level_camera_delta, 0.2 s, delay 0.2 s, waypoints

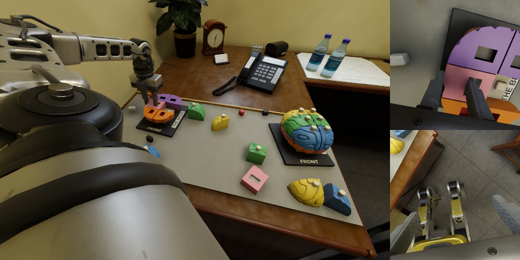R 307 128 -64, 0 100 0, 58 0 -81, 110. L -182 404 567, 0 100 0, 95 0 -31, 32. Base. Head 54 45. Camera 1231, 0 71 71, 100 0 0

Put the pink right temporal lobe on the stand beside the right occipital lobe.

R500500501 L500500500500501500509 B499500500
